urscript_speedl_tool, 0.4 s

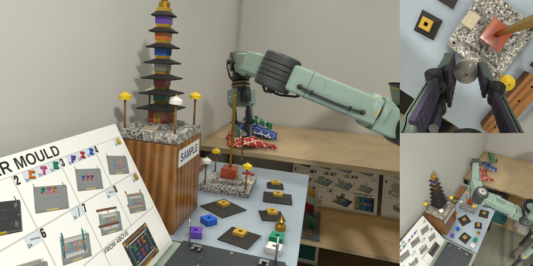R 160 253 1230, 8 96 -27, -95 -1 -32, 28. Base. Camera 427, 1 21 98, 100 -5 0

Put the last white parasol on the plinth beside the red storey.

speedl(in_tool([0.046, -0.057, 0.070, -0.30, -0.03, 1.14]), a=5)
rq_move(208)
set_base([0.000, 0.000, 0.000])
